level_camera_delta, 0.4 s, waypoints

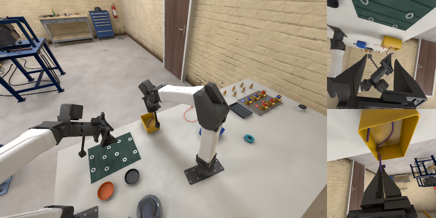R -71 545 540, -22 78 58, -91 4 -41, 3. L -246 505 338, 72 55 43, -52 2 85, 73. Camera 650, 0 69 72, 100 0 0

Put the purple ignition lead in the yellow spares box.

R490531478494498497497 L500500500500500500499
